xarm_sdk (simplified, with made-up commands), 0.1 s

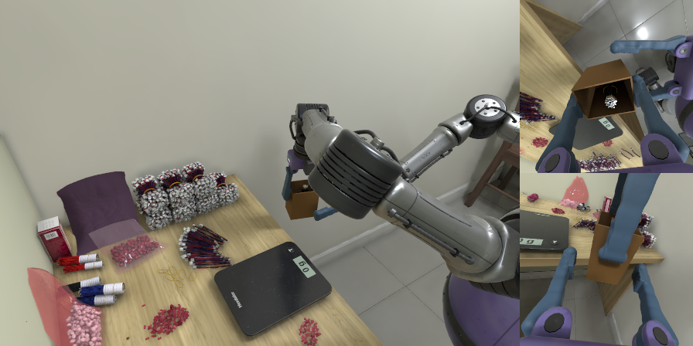R 462 320 61, 33 93 -17, 94 -34 0, 90. L 471 351 101, 0 0 -100, -31 -95 0, 74. Camera -54 796 649, 70 -41 -59, -50 -87 2
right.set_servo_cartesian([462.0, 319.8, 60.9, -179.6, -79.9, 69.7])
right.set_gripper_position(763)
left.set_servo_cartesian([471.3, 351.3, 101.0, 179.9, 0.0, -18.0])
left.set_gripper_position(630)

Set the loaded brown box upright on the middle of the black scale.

right.set_servo_cartesian([462.0, 319.8, 60.9, -179.6, -80.0, 69.7])
left.set_servo_cartesian([483.0, 384.6, 109.0, 179.9, 0.0, -17.9])
left.set_gripper_position(614)
